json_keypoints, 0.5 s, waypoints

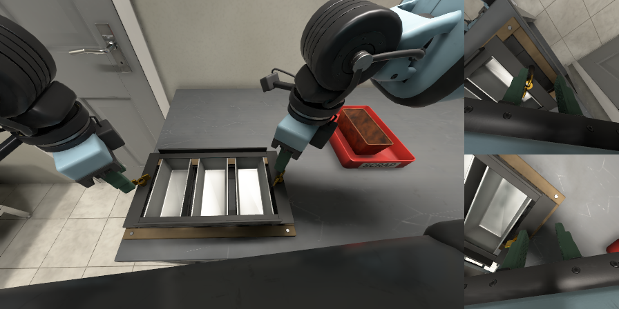R 391 -143 92, 0 1 -100, 71 -70 -1, 42. L 380 192 93, 0 -1 -100, 81 58 0, 42. Base. Head -6 53. Camera 212 -7 363, 60 -6 -80, -11 -99 0
{"right": {"points": [391.5, -143.5, 212.4, 369.1, -120.9, 92.6, 413.3, -164.4, 92.2]}, "left": {"points": [379.6, 192.5, 212.9, 405.1, 209.6, 92.8, 354.5, 173.5, 93.0]}, "base": [0.0, 0.0, 0.000], "head": [-0.106, 0.929]}

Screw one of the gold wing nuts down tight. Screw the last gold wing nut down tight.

{"right": {"points": [364.4, -149.9, 211.6, 336.2, -136.1, 91.8, 391.9, -163.6, 91.5]}, "left": {"points": [406.2, 197.3, 212.1, 424.9, 221.7, 92.0, 388.3, 171.5, 92.2]}, "base": [-0.1, -0.1, 0.000], "head": [-0.104, 0.929]}
